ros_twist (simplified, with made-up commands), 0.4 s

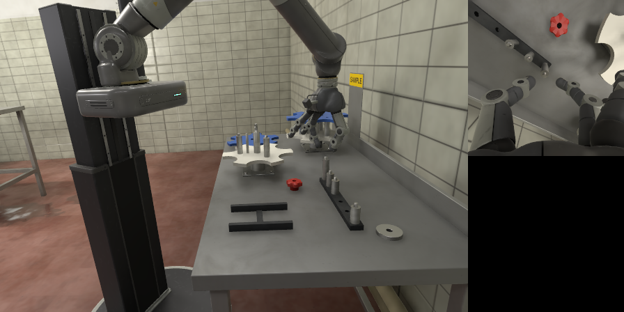R 581 296 141, -1 -1 -100, -88 47 1, 39, tips 0 -33 176, 30 124 157, 0 30 178, -30 124 157. Base. Camera 775 -623 401, -48 82 -30, 87 48 -7

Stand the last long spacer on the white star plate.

twist: {linear: {x: 0.010, y: 0.000, z: -0.039}, angular: {x: 0.00, y: 0.00, z: 0.00}}
gripper: {position: 0.040}
thumb: {thumb_x: 0.000, thumb_y: 0.000, thumb_z: 0.000}
index: {index_x: 0.000, index_y: 0.000, index_z: 0.000}
middle: {middle_x: 0.000, middle_y: 0.000, middle_z: 0.000}
ring: {ring_x: 0.000, ring_y: 0.000, ring_z: 0.000}
cmd_vel: {linear: {x: 0.000, y: 0.000}, angular: {z: 0.000}}
